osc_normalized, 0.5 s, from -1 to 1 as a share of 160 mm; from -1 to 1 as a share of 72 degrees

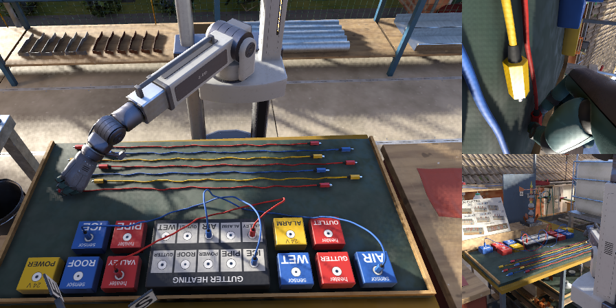R 555 -533 29, -4 -80 -60, 100 -4 -2, 0, tips 15 42 120, 15 64 122, 6 35 82, -8 30 71, -17 31 62. Base. Camera 1139 -64 849, -64 4 -77, 6 100 0

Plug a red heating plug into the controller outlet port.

[-0.002, 0.000, 0.052, 0.000, 0.000, 0.000, 1.00, -0.009, -0.021, 0.019, -0.004, 0.019, 0.014, 0.003, 0.001, -0.028, 0.002, -0.003, -0.035, -0.002, 0.000, -0.026, 0.000, 0.000, 0.000]
